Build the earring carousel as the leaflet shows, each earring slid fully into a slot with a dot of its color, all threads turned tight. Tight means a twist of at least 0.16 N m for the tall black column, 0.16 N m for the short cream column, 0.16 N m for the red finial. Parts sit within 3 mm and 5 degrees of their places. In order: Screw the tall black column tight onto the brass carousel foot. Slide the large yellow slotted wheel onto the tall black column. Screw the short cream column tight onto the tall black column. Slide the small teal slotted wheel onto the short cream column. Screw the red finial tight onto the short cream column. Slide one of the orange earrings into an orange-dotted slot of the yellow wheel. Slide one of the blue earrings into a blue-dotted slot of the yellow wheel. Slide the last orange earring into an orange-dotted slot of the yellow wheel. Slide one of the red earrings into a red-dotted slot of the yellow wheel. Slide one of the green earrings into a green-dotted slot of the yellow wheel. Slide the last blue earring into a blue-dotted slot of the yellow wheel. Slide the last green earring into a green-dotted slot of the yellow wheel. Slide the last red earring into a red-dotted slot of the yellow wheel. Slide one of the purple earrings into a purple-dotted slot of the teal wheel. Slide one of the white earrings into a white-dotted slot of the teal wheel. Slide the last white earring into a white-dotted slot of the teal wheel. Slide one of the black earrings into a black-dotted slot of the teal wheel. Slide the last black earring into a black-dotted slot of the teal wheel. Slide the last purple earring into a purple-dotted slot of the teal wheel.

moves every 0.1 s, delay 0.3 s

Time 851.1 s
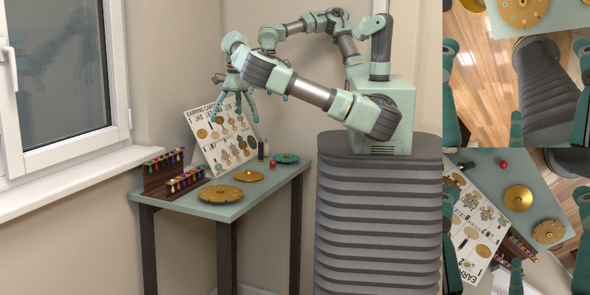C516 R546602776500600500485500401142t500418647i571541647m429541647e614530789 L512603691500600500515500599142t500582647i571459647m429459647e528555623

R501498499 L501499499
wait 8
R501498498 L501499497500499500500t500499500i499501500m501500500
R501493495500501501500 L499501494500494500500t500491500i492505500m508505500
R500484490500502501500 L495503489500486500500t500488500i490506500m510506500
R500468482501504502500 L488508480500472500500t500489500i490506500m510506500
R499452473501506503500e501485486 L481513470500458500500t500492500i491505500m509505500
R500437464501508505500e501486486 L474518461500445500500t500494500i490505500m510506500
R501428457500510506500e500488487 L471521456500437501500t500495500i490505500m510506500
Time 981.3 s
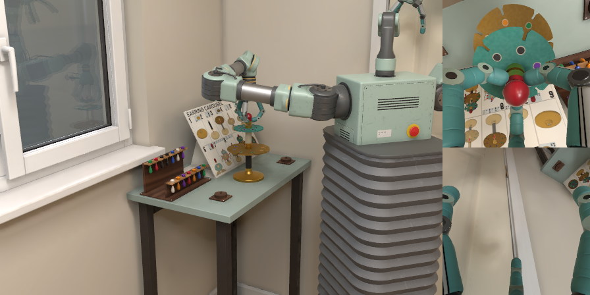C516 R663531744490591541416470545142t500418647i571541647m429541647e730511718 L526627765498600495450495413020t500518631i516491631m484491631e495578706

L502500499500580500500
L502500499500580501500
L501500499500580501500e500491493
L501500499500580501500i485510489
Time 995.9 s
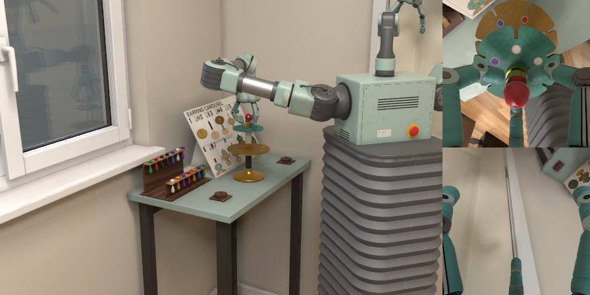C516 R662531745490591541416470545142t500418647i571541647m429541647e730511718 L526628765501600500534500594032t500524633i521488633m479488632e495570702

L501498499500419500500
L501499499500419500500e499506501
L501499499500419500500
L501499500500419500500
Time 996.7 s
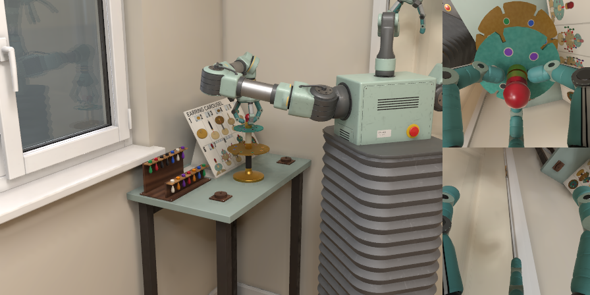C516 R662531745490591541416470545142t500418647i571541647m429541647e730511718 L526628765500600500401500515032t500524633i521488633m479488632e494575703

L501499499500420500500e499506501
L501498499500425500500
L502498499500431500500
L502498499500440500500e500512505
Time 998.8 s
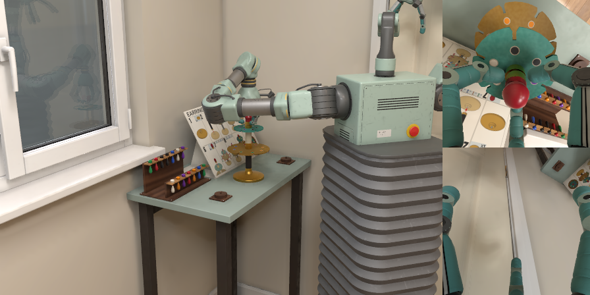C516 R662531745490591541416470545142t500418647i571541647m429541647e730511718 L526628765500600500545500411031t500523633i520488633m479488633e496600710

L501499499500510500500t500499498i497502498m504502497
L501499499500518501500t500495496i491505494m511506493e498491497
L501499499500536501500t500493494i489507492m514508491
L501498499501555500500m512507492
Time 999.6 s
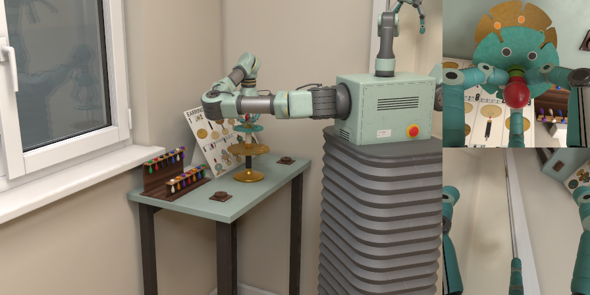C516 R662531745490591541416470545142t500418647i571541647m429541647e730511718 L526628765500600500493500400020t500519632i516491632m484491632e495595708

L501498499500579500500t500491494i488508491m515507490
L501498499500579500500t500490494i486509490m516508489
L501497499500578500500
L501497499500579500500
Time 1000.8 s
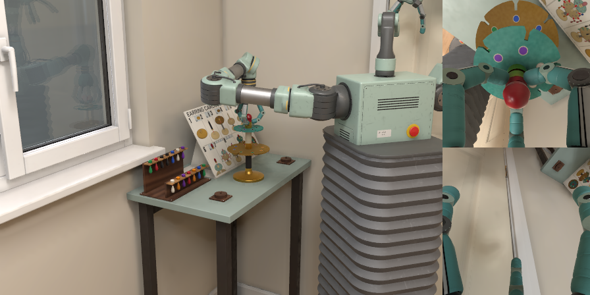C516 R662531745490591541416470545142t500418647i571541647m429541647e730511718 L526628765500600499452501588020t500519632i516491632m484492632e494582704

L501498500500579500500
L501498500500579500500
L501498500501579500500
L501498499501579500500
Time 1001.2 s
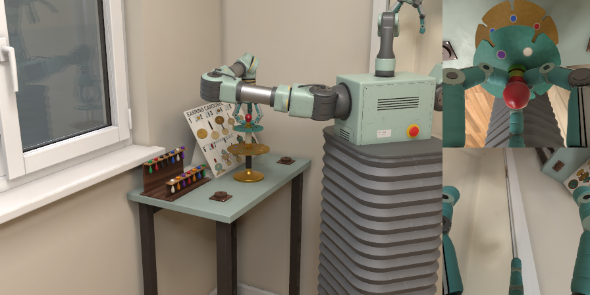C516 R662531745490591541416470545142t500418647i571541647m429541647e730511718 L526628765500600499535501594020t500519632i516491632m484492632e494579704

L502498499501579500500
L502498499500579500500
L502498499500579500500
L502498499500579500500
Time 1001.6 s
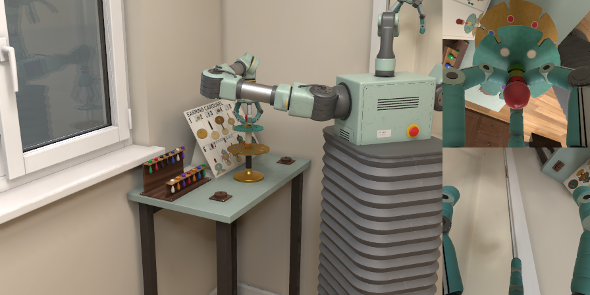C516 R662531745490591541416470545142t500418647i571541647m429541647e730511718 L525628765500600500594500534020t500519632i516491632m484492632e494577703

L502498499500579500500
L502498499500576500500
L502498499500560500500
L502498499500541500500
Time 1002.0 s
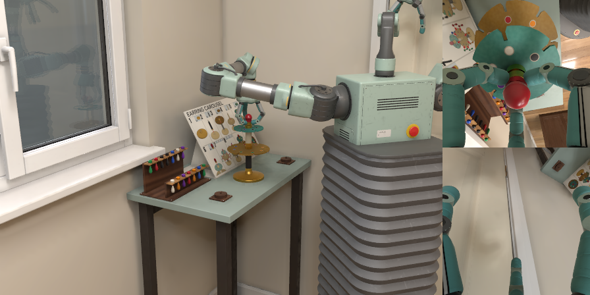C516 R662531745490591541416470545142t500418647i571541647m429541647e730511718 L526628765500600500587500451020t500519632i516491632m484491632e494574703

L502498499500525500500t500492495i488507491m514507491e502494502
L502498499500517500500t500493496i489506492m512506493
L502498499500515500500t500492495i488507491m514507491
L502498499500515500500t500491494i487508490m515508490
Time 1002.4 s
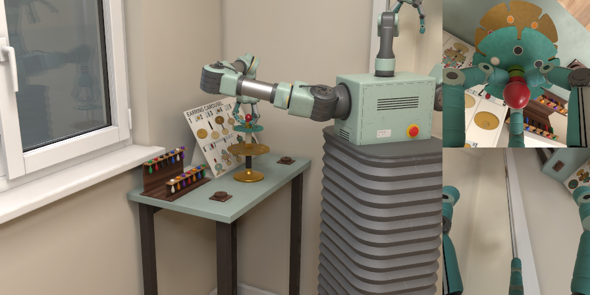C516 R662531745490591541416470545142t500418647i571541647m429541647e730511718 L526628765500600500548501412020t500519632i516491632m484491632e495573702

L502498499500515500500t500494496i490506493m511505493
L501498499500515500500t500493496i489507492m513506492
L502498499500515500500t500491495i487508491m514507491
L502498499499515500500t500494496i490506493m511505493e505479500
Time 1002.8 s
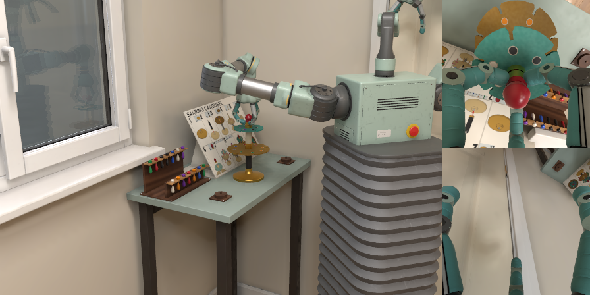C516 R662531745490591541416470545142t500418647i571541647m429541647e730511718 L526628765500600500533501406020t500519632i516491632m484492632e495572702

L502498499500512500500e507471498
L501497498t500493496i490507492m512506493
L501498498500503500500t500492495i488508491m514506491
Lt500494496i490506493m511505493
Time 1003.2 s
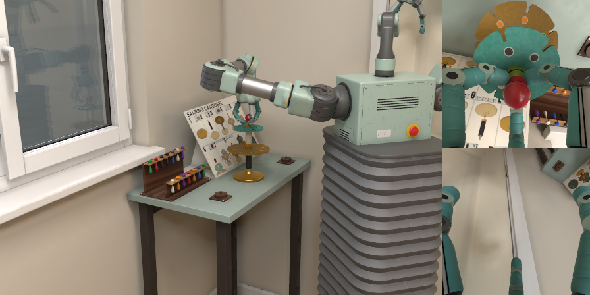C516 R662531745490591541416470545142t500418647i571541647m429541647e730511718 L526628765500600500517500401020t500519632i516491632m484492632e496567702

Lt500493495i489507491m513506492
Lt500491495i487508490m514507491
Lt500493496i490507493m512506493
Lt500498499i496502498m504502498
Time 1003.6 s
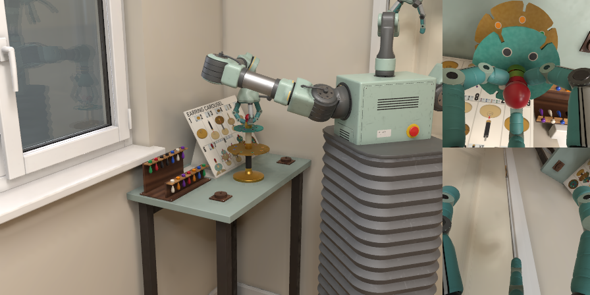C516 R662531745490591541416470545142t500418647i571541647m429541647e730511718 L526628765500600500514500401020t500519632i516491632m484491632e497564701

L502498499500495500500t500501500i501500500m499500500
L502498499500475500500t500502500i502499500m498499500
L501498499500452500500t500504500i503498500m497499500
L501498499500433500500t500504500i503498500m497499500
L501498499500423500500e499504502
L501499500500420500500m497499500
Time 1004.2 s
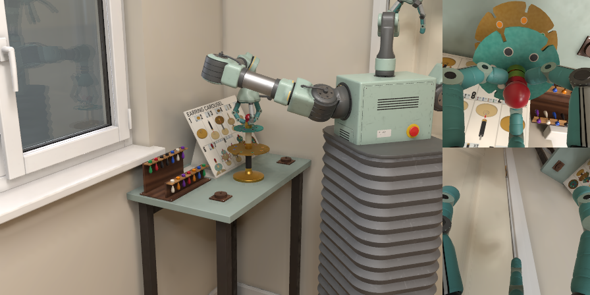C516 R662531745490591541416470545142t500418647i571541647m429541647e730511718 L526628765500600500534500406025t500521632i518490632m482490633e497565702

L501499500500419500500i501499500m498499500
L501499499500419500500
L501498499500419500500m499499500
L501498499500419500500m500499500
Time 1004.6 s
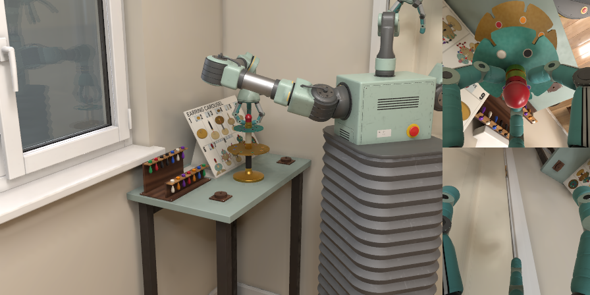C516 R662531745490591541416470545142t500418647i571541647m429541647e730510718 L526628765500600500593500463031t500524632i520488632m479489633e496566702

L501498499500419500500i501500500
L501499499500419501500e499505501
L501499499500419501500
L501499499500419501500
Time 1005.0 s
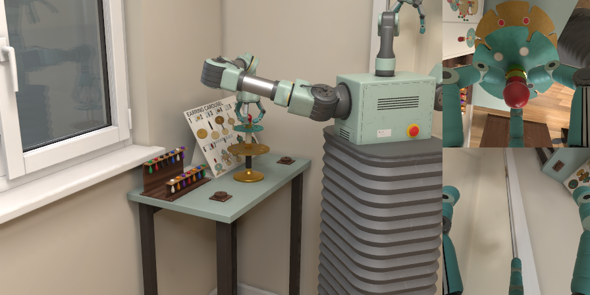C516 R662531745490591541416470545142t500418647i571541647m429541647e730510718 L526628765501600500588500548032t500524632i521488632m479488633e495569702

L502498499500419500500
L501498499500419500500
L501498499500419500500
L501499499500419500500e499507502
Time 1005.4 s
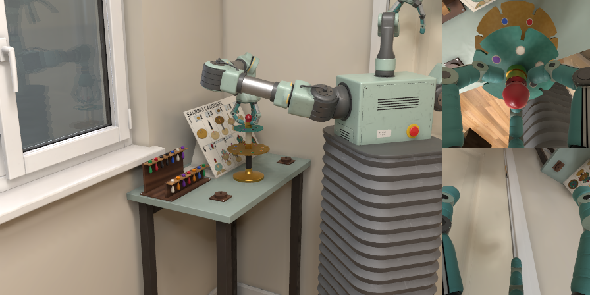C516 R662531745490591541416470545142t500418647i571541647m429541647e730511718 L526628765500600500519500598033t500524632i521488632m479488633e495571702

L501499499500419500500
L501499499500419500500
L501499499500419500500
L501498499500419500500
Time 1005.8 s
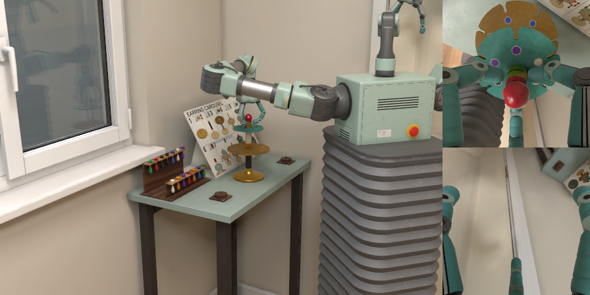C516 R662531745490591541416470545142t500418647i571541647m429541647e730511718 L526628765500600500436500577033t500524632i521488632m479488633e495573702

L501498499500419500500e500506503
L501498499500419500500
L501499499500420500500
L502499499500420500500
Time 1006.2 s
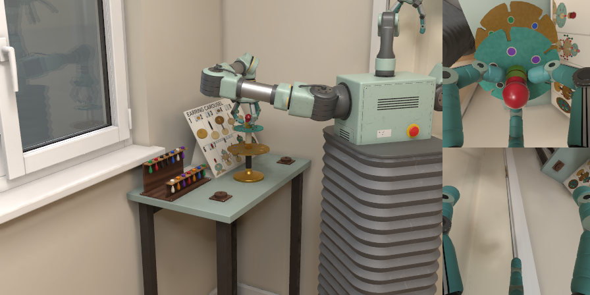C516 R662531745490591541416470545142t500418647i571541647m429541647e730511718 L526628765501600500400501499033t500524632i521488632m479488633e494576703

L502499499500421500500
L501498500500427500500
L501498500500435500500
L501499500500443500500
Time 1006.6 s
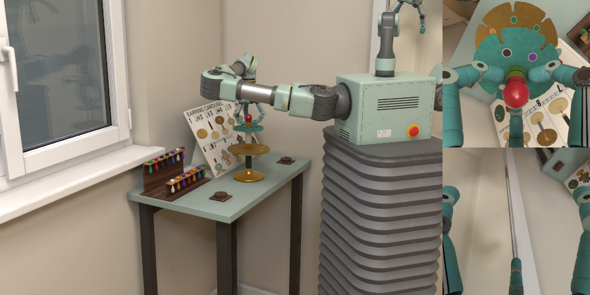C516 R662531745490591541416470545142t500418647i571541647m429541647e730511718 L526628765500600500436500423033t500524632i521488632m479488633e494579703

L501499499500455500500e500524508
Re500500501 L501498499500465500500e501536512
Re500500500 L501499499500473500500e502543514
L501499499500477500500
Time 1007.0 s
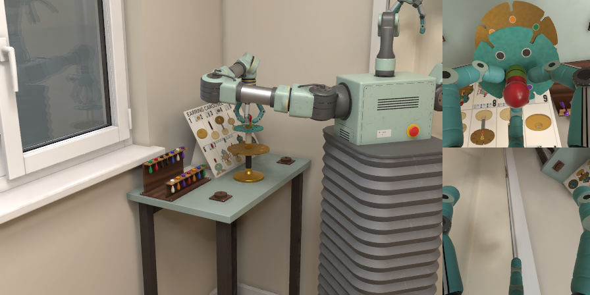C516 R662531745490591541416470545142t500418647i571541647m429541647e730511718 L526628766500600500497500400033t500524632i521488632m479488633e494582704

L501499499500478500500
L502498499500478500500
L502498499500478500500
L502499499500482500500
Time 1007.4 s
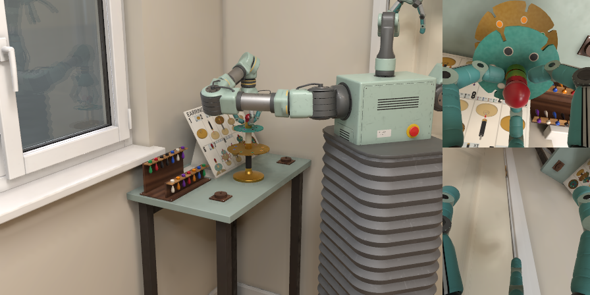C516 R662531745490591541416470545142t500418647i571541647m429541647e730511718 L525628765500600500526500403033t500524632i521488632m479488633e494594708

hold
hold
hold
hold
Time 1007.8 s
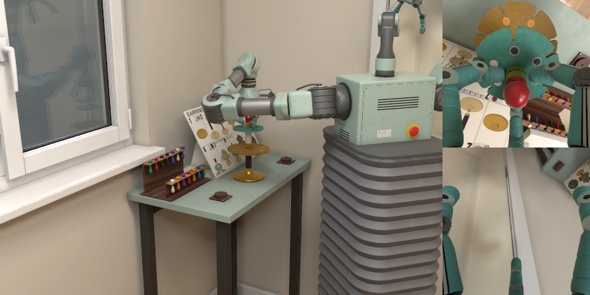C516 R662531745490591541416470545142t500418647i571541647m429541647e730511718 L526628765500600500545500411033t500524632i521488632m479488633e496600710

Lt500499500i499500500m501501500
L501498499500501500500t500495500i492504500m504503500
L501498499500502500500i491505500
L501498499500503500500i496502500m504502500
L501498499500505500500t500500501m505502500
L501499499500510500500t500500499i496502497m503501498
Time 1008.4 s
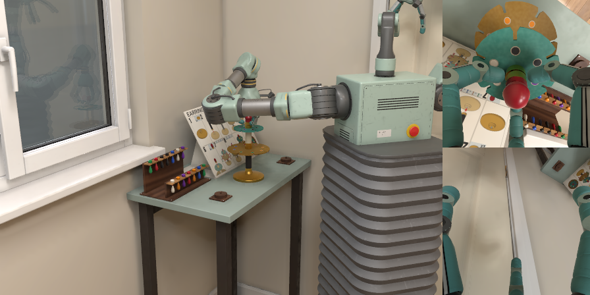C516 R662531745490591541416470545142t500418647i571541647m429541647e730511718 L526628765500600500546500411027t500522632i518489633m481489633e496600710

L501499499500518500500t500495496i490506493m508505494e498491497
L501499499500536500500t500492495i487508491m511506492
L501499499500554500500t500494497i490507494m509504495
L501498499501568500500t500494497i489507493m511504494e496477492
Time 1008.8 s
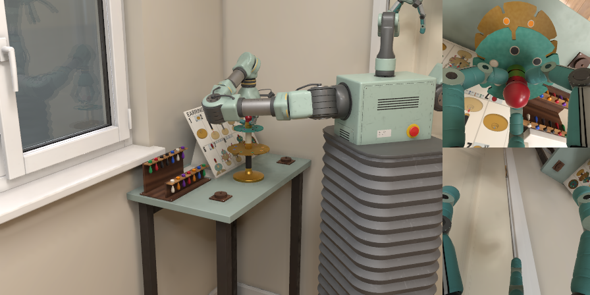C516 R662531745490591541416470545142t500418647i571541647m429541647e730511718 L526628765500600500539500408023t500521632i516490633m483491633e496599710

L501498499501575500500
L501499499500577500500t500493496i488507492m511504493
L501499499500577500500t500492495i487508491m513505492
L501499499500577500500t500491495i485509490m514506491
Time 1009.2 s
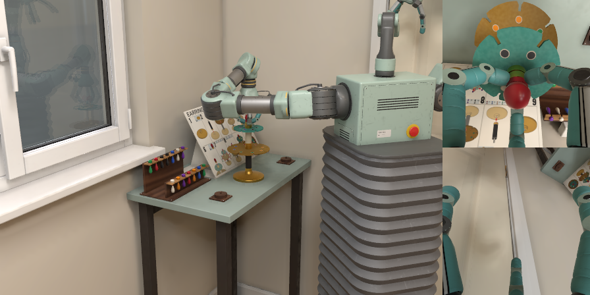C516 R662531745490591541416470545142t500418647i571541647m429541647e730511718 L526628765500600500484500401020t500519631i515491632m483492632e494593707

L501499499500577500500t500491494i485510488m515506490
L501499499500577500500
L501499499500577500500
L501499499500577500500
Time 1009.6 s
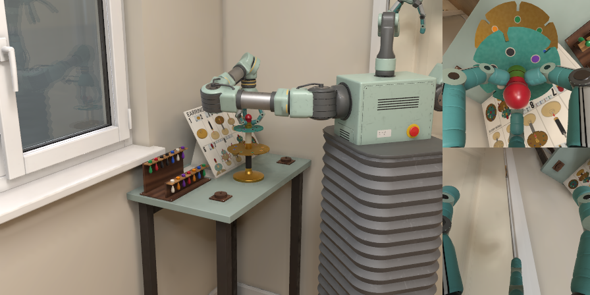C516 R662531745490591541416470545142t500418647i571541647m429541647e730511718 L526628765500600500416500446020t500519631i515491632m484492632e494588706

L500499499500578500500
L500499499500578500500
L501499499500578500500
L501499499500577500500
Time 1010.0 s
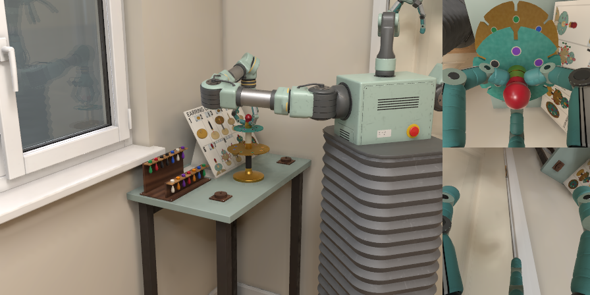C516 R662531745490591541416470545142t500418647i571541647m429541647e730511718 L526629765500600500404500527020t500519631i515491632m484492631e494585705

L501499499500577500500
L501499500500577500500
L501499500500578500500
L501499500500578500500
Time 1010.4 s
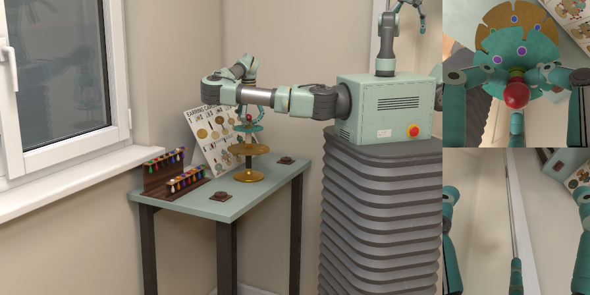C516 R662531745490591541416470545142t500418647i571541647m429541647e730511718 L526629765500600500456500590020t500519631i515491632m484492631e494582704

L501499500500578500500
L501499500500578500500
L501499499500578500500
L501499499501578500500
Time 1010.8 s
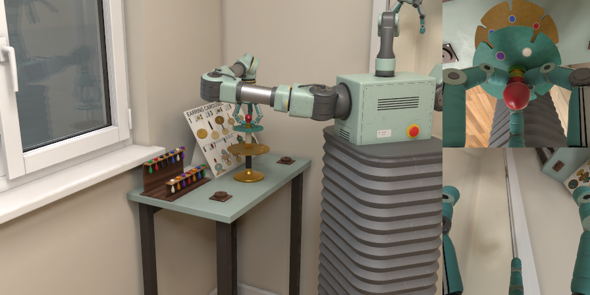C516 R662531745490591541416470545142t500418647i571541647m429541647e730511718 L526629765500600500538500592020t500519631i515491632m484492631e494579704

L501499499501577500500
L502499499500577500500
L502499499500575500500
L502499500500565500500
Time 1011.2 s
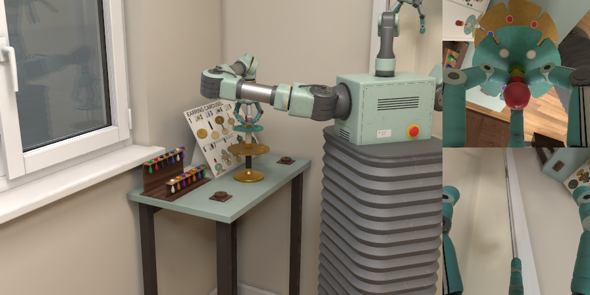C516 R662531745490591541416470545142t500418647i571541647m429541647e730511718 L526629765500600500595500532020t500519631i515491632m484492631e494577703

L501499499500553500500
L501499499500542500500
L502499499500537500500
L502499499500536500500i486511489m516504491e501494500
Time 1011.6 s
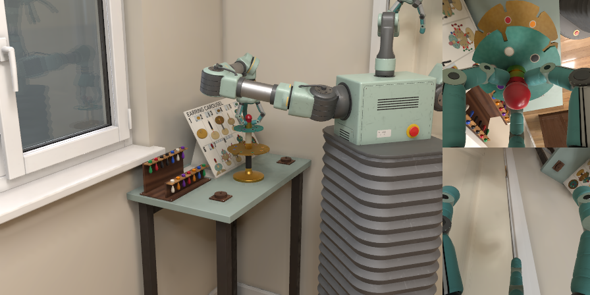C516 R662531745490591541416470545142t500418647i571541647m429541647e730511718 L526629765500600500590500456020t500519631i515491632m484492631e494575703

L502499499500534500500
L501499498500529500500
L501499498500522500500t500491495i487514488m518502490
L501499498500516500500
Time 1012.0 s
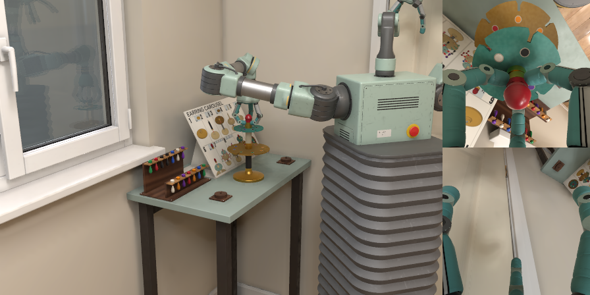C516 R662531745490591541416470545142t500418647i571541647m429541647e730511718 L526629766500600500564500424020t500519631i514490632m482494632e495573703

L501499498500513500500
L501499498500512500500
L501498499500497500500i489516488m518501490
hold
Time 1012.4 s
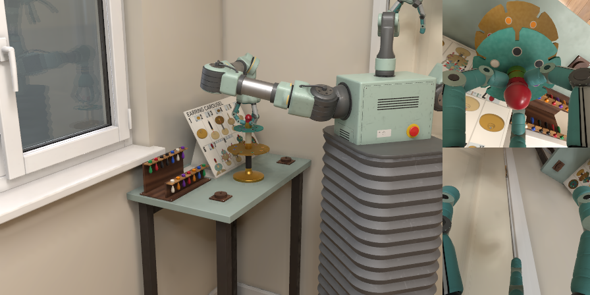C516 R662531745490591541416470545142t500418647i571541647m429541647e730511718 L526629766500600500544500410021t500519631i513489632m482494632e495572702

hold
Li488516488m518500490
hold
Lt500495498i493507495m508502496
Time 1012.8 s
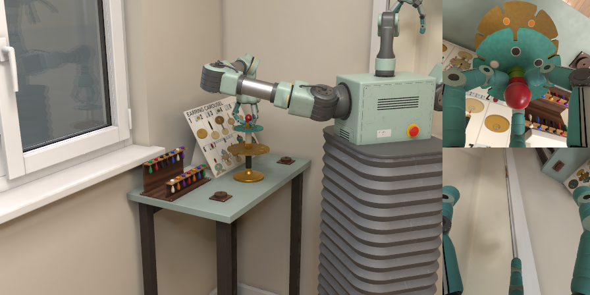C516 R662531745490591541416470545142t500418647i571541647m429541647e730511718 L526629766500600500544500410020t500519631i514490632m483493632e495572702

Lt500499500i499500500m499502500
Lt500501500i501499500m497502500
Lt500503500i503499500m496501500
hold
hold
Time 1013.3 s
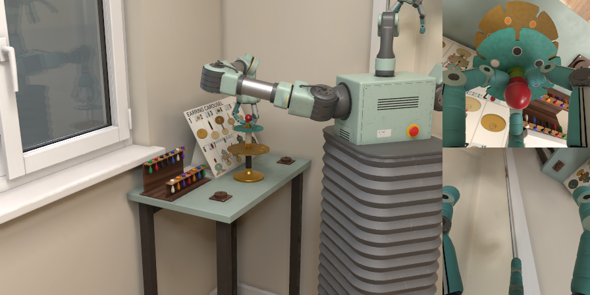C516 R662531745490591541416470545142t500418647i571541647m429541647e730511718 L526629766500600500545500411022t500520632i514489633m483491632e495572702

Lt500500499
hold
L501495499
L501489499t500500501i502499500m500499500
L501480499i502500500m500498500
L501470499i502500500
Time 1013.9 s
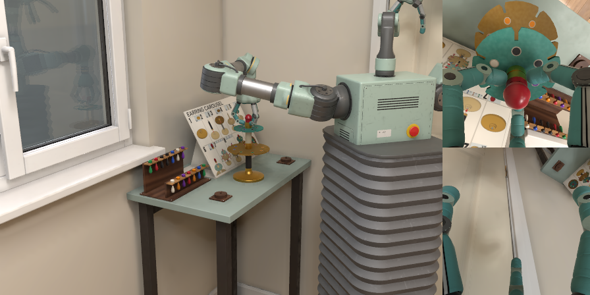C516 R662531745490591541416470545142t500418647i571541647m429541647e730511718 L526629765500600500545500411026t500522631i516489632m480491632e495572702

L500463499500499500500
L497462497500498500500i501500500
L488469493500496500500
L476483488500492500500
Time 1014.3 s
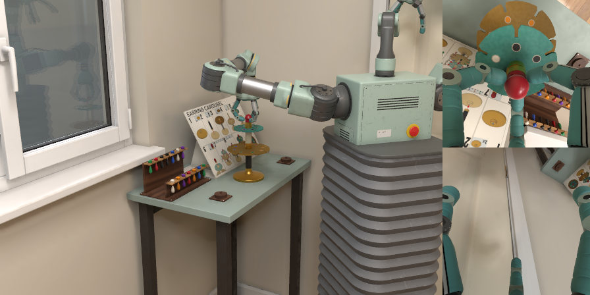C516 R662531745490591541416470545142t500418647i571541647m429541647e730511718 L525623765500600500545500411028t500522632i518488632m480490632e495569702

L461500481500488500500
L449518475500485500500
L441532470500483500500
L438542468500482500500
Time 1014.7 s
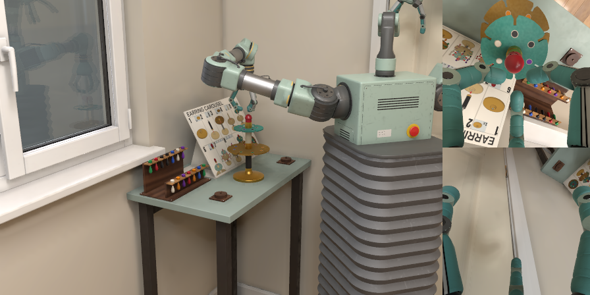C516 R663531745490591541416470545142t500418647i571541647m429541647e730511718 L521614764500600500550500413028t500522632i519488632m480490632e495567698

L439547467500481500500
L440549467499481501500
L441551468499481501500
L442551468499482501500
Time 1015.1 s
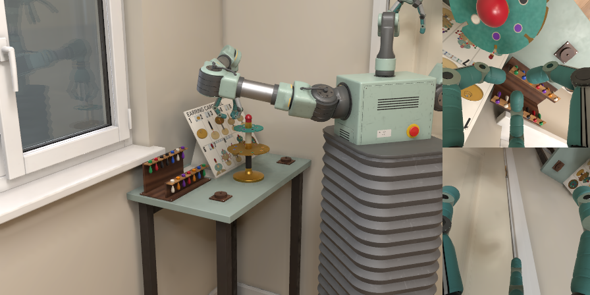C516 R662531745490591541416470545142t500418647i571541647m429541647e730511718 L503624755501600500565500424028t500522632i519488632m480490632e491577684

L446552470500484501500
L454550474500486501500
L466544481500489501500
L479534488
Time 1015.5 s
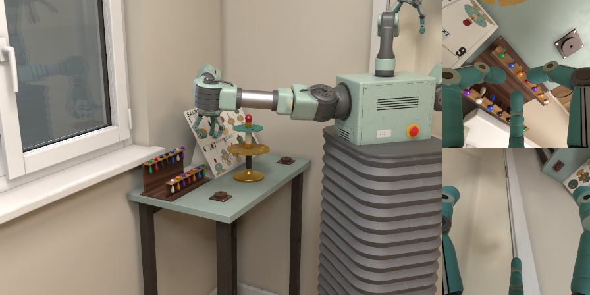C516 R662531745490591541416470545142t500418647i571541647m429541647e730511718 L483641745501600499579499439028t500522632i519488632m480490632e491585675

L490522493
L497511497501499501500
hold
hold
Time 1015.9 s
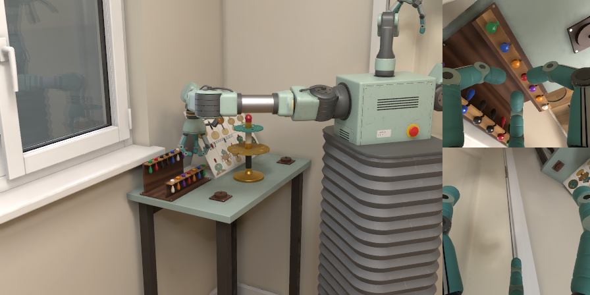C516 R662531745490591541416470545142t500418647i571541647m429541647e730511718 L472655739500600499586499448028t500522632i519488632m480490632e491589672

hold
hold
L501505499
L501514499
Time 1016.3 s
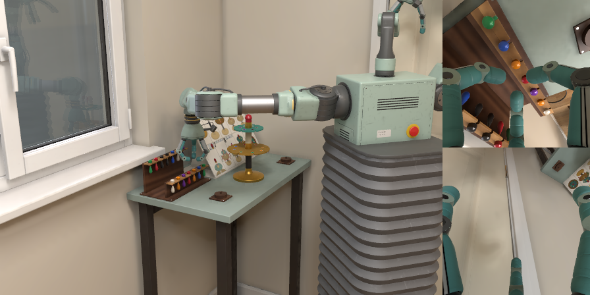C516 R662531745490591541416470545142t500418647i571541647m429541647e730511718 L472657739500600500586500449028t500522632i519488632m480490632e491589672

L501524499
L502529499
L502525500
L502518500
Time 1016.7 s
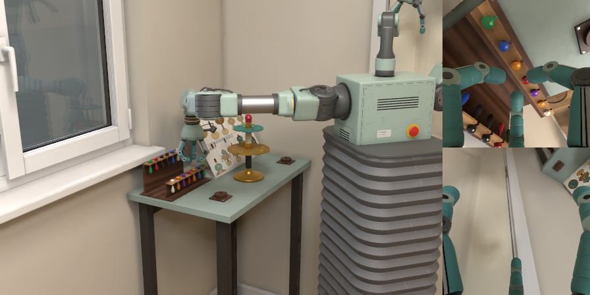C516 R662531745490591541416470545142t500418647i571541647m429541647e730511718 L471660739500600500586500449028t500522632i519488632m480490632e491590672

L501509500
L501504499
L501500499
hold
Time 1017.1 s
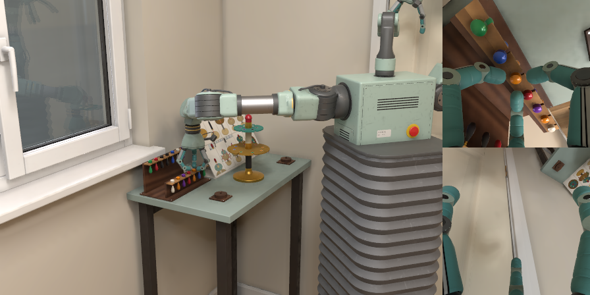C516 R662531745490591541416470545142t500418647i571541647m429541647e730511718 L472668739500600500586500449028t500522632i519488632m480490632e491590674

Lm500499501
Li501501501
Lt500495500i496503500m504502500
L501499499m504502500
Lm504502500
Lt500497500i496502500m504502500
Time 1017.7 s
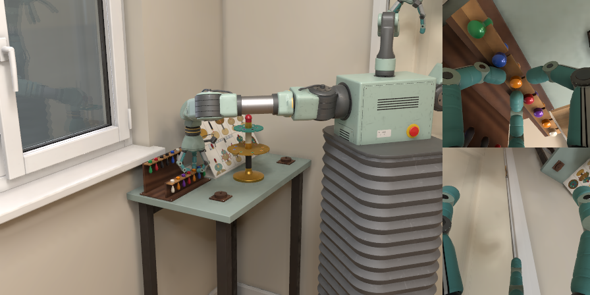C516 R662531745490591541416470545142t500418647i571541647m429541647e730511718 L471668739500600500586500449028t500522632i519489632m481489632e491591674

Lt500497500i496502500m504502500
Lt500497500m504502500
Lt500496500i496502500m504502500
Lt500496500i496502500m504502500
